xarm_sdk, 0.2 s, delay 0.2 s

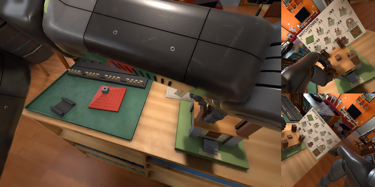R 429 -431 307, 0 0 -100, 98 22 0, 96, tips 15 -12 123, 21 106 124, 4 106 125, -13 107 122, -28 104 102. L 437 -110 157, 0 0 -100, -99 13 0, 19, tips 15 -29 124, 24 -62 125, 6 -63 125, -10 -39 57, -22 -42 51. Base. Camera 249 13 421, 65 16 -74, 17 -98 -6
right.set_servo_cartesian([428.9, -431.4, 306.8, -180.0, 0.0, 102.7])
right.set_gripper_position(850)
right.move_thumb(15.0, -12.1, 123.1)
right.move_index(21.1, 105.6, 124.2)
right.move_middle(4.0, 106.3, 125.3)
right.move_ring(-12.5, 106.7, 121.6)
right.move_little(-28.1, 104.4, 102.2)
left.set_servo_cartesian([436.9, -110.4, 156.5, -179.8, -0.2, -97.3])
left.set_gripper_position(166)
left.move_thumb(15.2, -28.8, 124.0)
left.move_index(23.7, -62.2, 125.3)
left.move_middle(6.2, -62.8, 125.1)
left.move_ring(-10.4, -39.4, 57.4)
left.move_little(-22.1, -42.1, 51.0)
base.move(0.0, 0.0, 0.0)

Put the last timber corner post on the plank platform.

right.set_servo_cartesian([429.0, -431.3, 306.8, -180.0, 0.0, 102.7])
right.move_thumb(14.9, -12.0, 123.1)
left.set_servo_cartesian([436.6, -110.6, 153.0, -179.8, -0.2, -97.3])
left.set_gripper_position(33)
left.move_thumb(17.1, -46.6, 118.7)
left.move_index(22.7, -52.3, 122.4)
left.move_middle(6.1, -54.5, 121.8)
left.move_ring(-10.4, -39.4, 57.5)
left.move_little(-21.7, -42.3, 50.9)
base.move(0.0, 0.2, 0.0)
